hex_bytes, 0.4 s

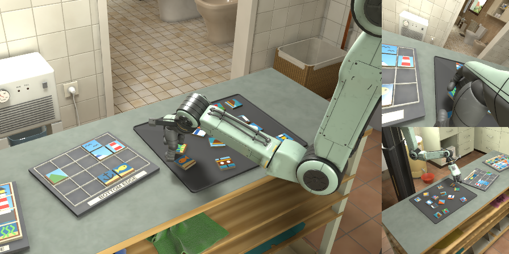R -40 841 1088, -17 99 -2, -11 0 99, 30, tips 22 23 129, 22 90 131, 8 53 90, -13 48 79. Base. Camera 891, 2 57 82, 100 -4 0

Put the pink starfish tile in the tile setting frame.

3E49EB7627817A8BAABCF800800800800800800800800800800800800800800800
